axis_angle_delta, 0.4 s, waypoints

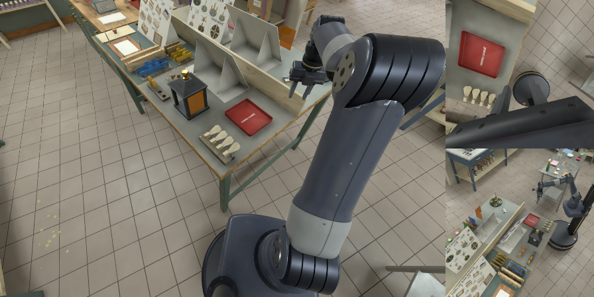R 598 6 1120, 0 1 -100, 1 -100 -1, 40. Base. Camera 8 170 1590, 53 11 -84, 21 -98 0

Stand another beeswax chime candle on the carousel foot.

position: 0.0 -0.1 0.0; rotation: 0.67 0.74 -0.03 0.1
base: -2.0 1.4 0.0
